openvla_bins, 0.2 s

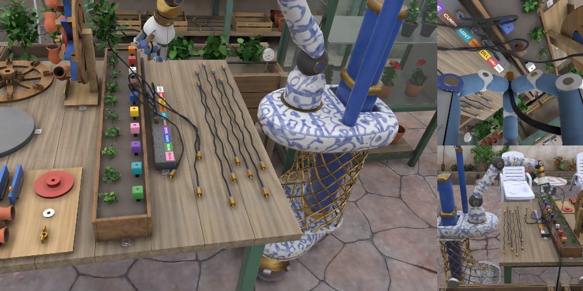R -211 -285 1174, -38 47 79, -51 -82 24, 6, tips 0 -11 132, 10 5 131, -10 6 132. Base. Camera 805, 9 -77 -63

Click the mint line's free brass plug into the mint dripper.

128 128 128 128 128 128 0 128 128 128 128 128 128 128 128 128 127 164 129
